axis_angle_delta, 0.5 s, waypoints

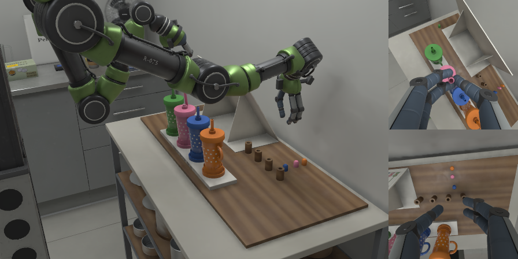R 745 -78 1114, 0 0 -100, 0 -100 0, 36, tips 0 -27 146, 12 26 147, -12 26 146. L 503 223 1256, 35 29 -89, 79 -61 11, 0, tips 0 7 144, 12 -9 146, -12 -2 145. Base. Camera -38 -1155 1698, 35 83 -43, 91 -40 -4

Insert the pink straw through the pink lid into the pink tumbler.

right position: 0.0 0.0 0.0; gripper: 3.6; index: 0.0 0.0 0.0; middle: 0.0 0.0 0.0
left position: 0.4 0.4 1.4; thumb: 0.0 -0.4 -0.1; index: 0.0 0.5 -0.2; middle: 0.0 0.2 -0.1
